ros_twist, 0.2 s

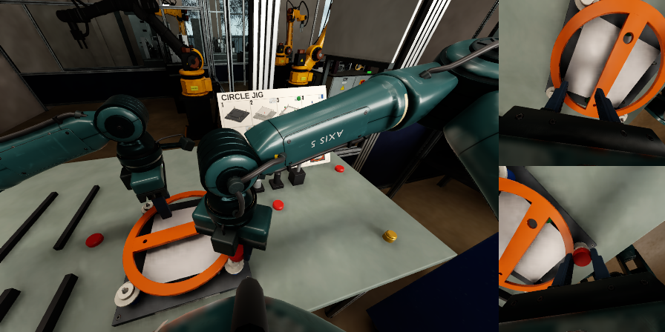R 267 25 945, 1 -1 -100, -26 -97 0, 32. L 370 200 953, 0 1 -100, -91 -42 0, 51. Base. Head 0 38. Camera 116 1 1264, 79 0 -61, 0 -100 0

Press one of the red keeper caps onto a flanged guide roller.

right_twist: {linear: {x: -0.019, y: 0.023, z: 0.003}, angular: {x: 0.00, y: 0.00, z: 0.00}}
right_gripper: {position: 0.000}
left_twist: {linear: {x: 0.000, y: 0.000, z: 0.000}, angular: {x: 0.00, y: 0.00, z: 0.00}}
left_gripper: {position: 0.051}
cmd_vel: {linear: {x: 0.000, y: 0.000}, angular: {z: 0.00}}
head: {pan: 0.00, tilt: 0.00}
